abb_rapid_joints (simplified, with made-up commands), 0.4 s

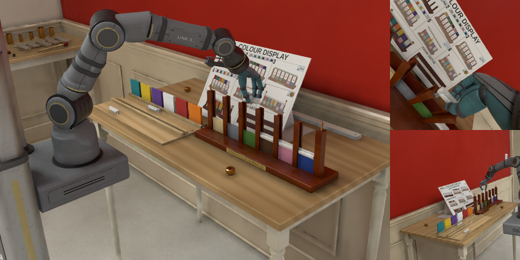R joints 60 27 33 85 1 39 -37, 523 -263 961, -2 -12 -99, 100 0 -2, 11, tips 12 28 104, 17 51 105, 3 52 105. Torso joints 470. Base. Camera -429 -1205 1461, 56 72 -41, 78 -63 -5
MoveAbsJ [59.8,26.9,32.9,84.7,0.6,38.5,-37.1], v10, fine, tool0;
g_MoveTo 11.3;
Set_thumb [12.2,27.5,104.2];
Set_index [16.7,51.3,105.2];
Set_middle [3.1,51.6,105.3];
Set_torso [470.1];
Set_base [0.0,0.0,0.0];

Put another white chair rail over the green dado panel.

MoveAbsJ [60.0,26.9,32.6,86.1,0.4,37.6,-37.3], v30, fine, tool0;
g_MoveTo 0.3;
Set_thumb [14.9,49.9,95.6];
Set_index [16.7,36.9,99.5];
Set_middle [3.6,44.4,102.2];
Set_base [-0.1,0.3,0.0];
